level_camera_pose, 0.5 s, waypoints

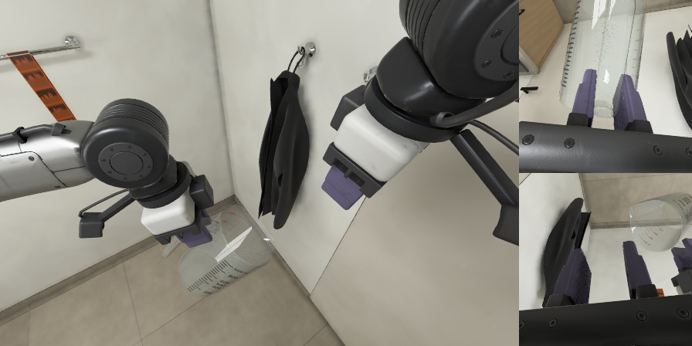R 107 187 169, -7 98 18, -77 6 -64, 38. L -98 313 178, 21 98 -3, -20 8 98, 22. Base. Head -6 46. Camera 890, 0 72 70, 100 0 0
R527547292493598518423506436038 L476578295521598497480508598022 B500500500 E500500

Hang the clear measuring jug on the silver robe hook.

R508557290496599511452508412038 L467584298552586497493507600000 E501500
